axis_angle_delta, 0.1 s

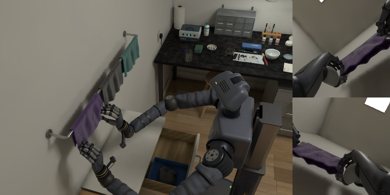R 655 146 527, 78 30 55, -57 -1 82, 27, tips 15 26 124, 21 67 125, 4 68 125, -13 68 122, -27 70 110. L 657 347 518, 82 -3 57, 57 6 -82, 26, tips 15 -26 124, 21 -68 126, 4 -68 125, -12 -68 122, -28 -70 109. Base. Camera 104 915 1458, 27 -68 -68, -95 -32 -6

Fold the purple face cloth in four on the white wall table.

right position: 0.0 0.1 0.2; gripper: 2.6; thumb: 0.0 0.0 0.0; index: 0.0 0.0 0.0; middle: 0.0 0.0 0.0; ring: 0.0 0.1 0.0; little: 0.0 0.0 0.0
left position: 0.0 -0.1 0.2; rotation: -0.48 -0.87 0.11 0.1; gripper: 2.7; thumb: 0.0 0.1 0.0; index: 0.0 0.0 0.0; middle: 0.1 0.0 0.0; ring: 0.0 0.0 0.0; little: 0.0 0.0 0.0
base: 0.0 0.0 0.0
